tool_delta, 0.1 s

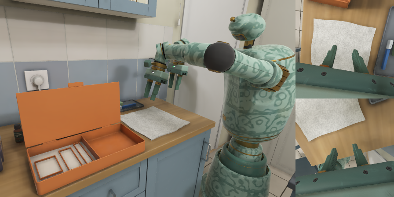R 155 238 943, -11 99 -8, -57 0 82, 40. L 23 247 777, -25 95 -20, -59 2 80, 40. Base. Camera 378, 2 32 95, 100 -6 0

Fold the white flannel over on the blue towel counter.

R524526531499501505500 L514540533498504504500 B500500500
